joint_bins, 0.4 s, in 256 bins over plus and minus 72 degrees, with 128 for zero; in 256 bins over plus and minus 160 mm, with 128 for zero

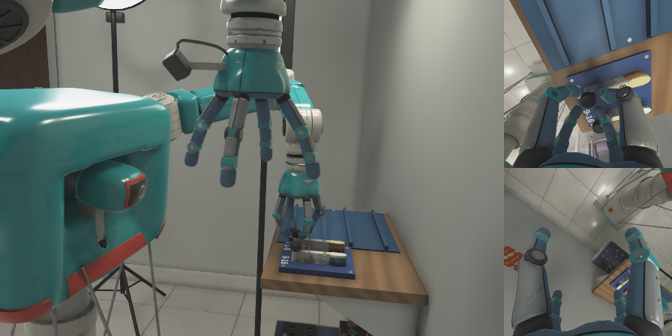R joints 117 56 -75 100 121 -98 -18, 405 -141 257, 0 0 -100, 0 100 0, 126, tips 0 -73 123, 72 0 123, 0 72 123, -72 0 123. L joints 95 69 -87 122 -82 77 106, 399 228 48, 1 0 -100, 82 57 1, 31, tips 0 22 123, 22 0 123, 0 -22 123, -22 0 123. Torso joints 340. Base. Camera 546 -604 355, -28 94 -21, 96 29 3

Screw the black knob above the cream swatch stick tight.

128 128 128 128 128 128 128 255 128 128 128 128 128 128 128 128 128 128 128 128 129 128 126 128 128 127 214 62 128 128 128 128 128 128 128 128 128 128 128 128 128 128 128 128
